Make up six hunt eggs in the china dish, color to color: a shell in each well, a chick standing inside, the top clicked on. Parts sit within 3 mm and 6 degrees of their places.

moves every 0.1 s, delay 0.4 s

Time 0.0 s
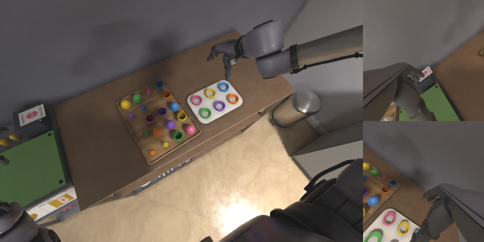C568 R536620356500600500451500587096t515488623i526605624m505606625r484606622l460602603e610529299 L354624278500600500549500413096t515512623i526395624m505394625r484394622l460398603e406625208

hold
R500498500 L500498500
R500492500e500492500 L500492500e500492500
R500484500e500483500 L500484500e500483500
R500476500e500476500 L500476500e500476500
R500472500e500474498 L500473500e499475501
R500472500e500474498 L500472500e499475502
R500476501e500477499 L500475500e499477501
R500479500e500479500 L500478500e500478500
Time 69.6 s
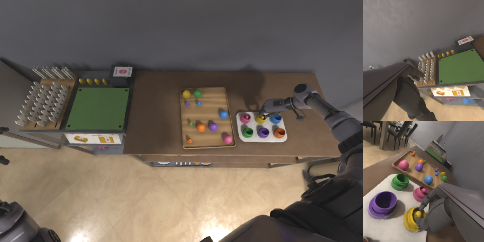C568 R619693340500600500402500518006t515532624i522563625m505544569r488541561l473539555e632601272 L355617277500600500549500413096t515512623i526395624m505394625r484394622l460398603e407618206

R448497514500503500500t501501500m500500504r500499504
R448499515500503501500m500500503r500500503l500499502
R446500515500503501500t500501500m500500502
R447500515500503500500r500500501
R446500515500503500500
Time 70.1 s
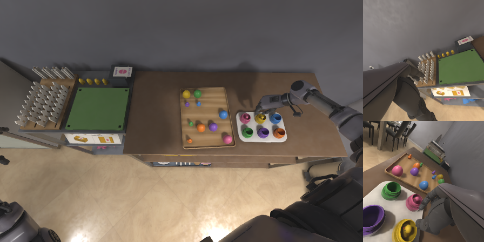C568 R609687343501600500402501519010t515529625i522565626m505543571r489540563l473538557e635596273 L355617277500600500549500413096t515512623i526395624m505394625r484394622l460398603e407618206

R447500515501503500500
R447500515501503500500
R448500515500503500500
R447500515500503500500
R447500515500503500500
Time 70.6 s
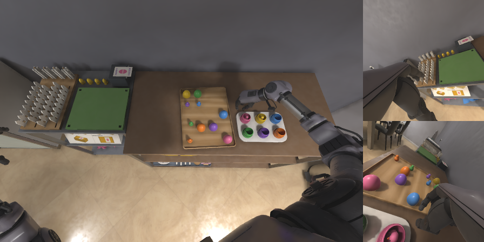C568 R582686350500600499403500524009t515530625i522563626m505543574r489540566l473537559e624613273 L355617277500600500549500413096t515512623i526395624m505394625r484394622l460398603e407618206

R448500514501503500500
R448500515501503500500
R447500514500503500500
R452500513500502500500
R462500510500502500500
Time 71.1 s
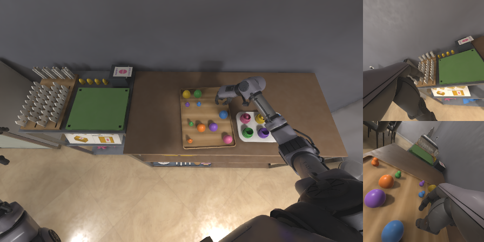C568 R555686358500600499405500530009t515530625i522563626m505543574r489540566l473537559e600630276 L355617277500600500549500413096t515512623i526395624m505394625r484394622l460398603e407618206

R477500507
R490500503
hold
hold
hold
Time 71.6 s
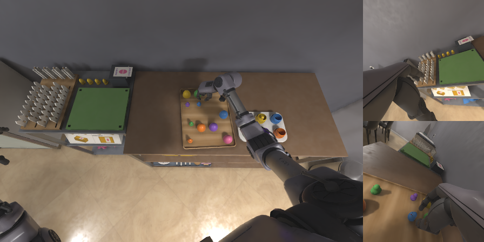C568 R530686364500600499406500534009t515530625i522563626m505543574r489540566l473537559e575635281 L355617277500600500549500413096t515512623i526395624m505394625r484394622l460398603e407618206

hold
R500511500
R500522500
R500526499
R500522500
